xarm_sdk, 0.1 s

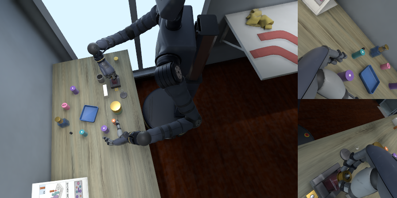R 425 24 93, 0 0 -100, -67 74 0, 17, tips 15 30 124, 24 61 125, 7 63 125, -10 42 56, -22 42 51. L 373 417 147, 64 -70 -32, -58 -71 40, 96, tips 15 12 123, 21 -106 124, 4 -106 125, -13 -107 122, -28 -104 102. Base. Camera 120 673 1107, 5 -43 -90, -100 -4 -3
right.set_servo_cartesian([424.5, 24.5, 93.0, -180.0, -0.2, -138.0])
right.set_gripper_position(150)
right.move_thumb(15.2, 30.0, 124.1)
right.move_index(24.0, 60.9, 125.0)
right.move_middle(6.6, 62.9, 125.3)
right.move_ring(-10.0, 42.2, 56.2)
right.move_little(-21.6, 41.6, 51.0)
left.set_servo_cartesian([373.1, 416.5, 146.8, 128.9, -59.4, 7.4])
left.set_gripper_position(850)
left.move_thumb(15.0, 12.0, 123.1)
left.move_index(21.1, -105.6, 124.2)
left.move_middle(4.0, -106.2, 125.3)
left.move_ring(-12.6, -106.9, 121.5)
left.move_little(-28.1, -104.4, 102.2)
base.move(0.0, 0.0, 0.0)

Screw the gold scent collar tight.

right.set_servo_cartesian([424.8, 24.5, 92.7, -179.9, -0.2, -141.3])
right.set_gripper_position(19)
right.move_thumb(16.4, 45.4, 119.4)
right.move_index(22.3, 52.5, 122.2)
right.move_middle(6.2, 54.2, 122.1)
right.move_ring(-10.1, 42.4, 55.9)
right.move_little(-21.1, 41.1, 51.6)
left.set_servo_cartesian([373.3, 416.4, 146.9, 129.0, -59.4, 7.4])
